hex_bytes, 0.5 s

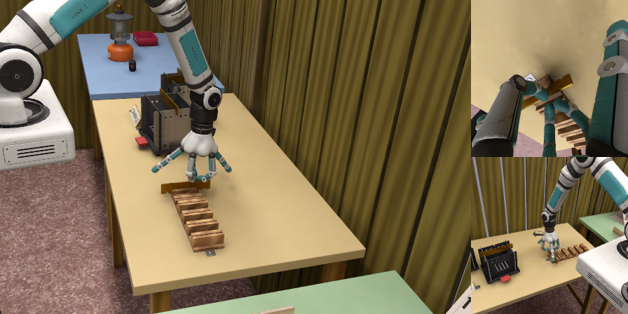R -63 769 1306, -7 99 -10, 32 -7 -95, 13, tips 0 -14 133, 112 -36 130, 9 12 132, -9 12 133, -112 -37 129. Base. Camera 1637, 3 47 88, 100 -7 0

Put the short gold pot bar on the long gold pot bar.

8197F08F3800800800FE48008588008008008007CF7BF8038347AF7EF800800800800800800
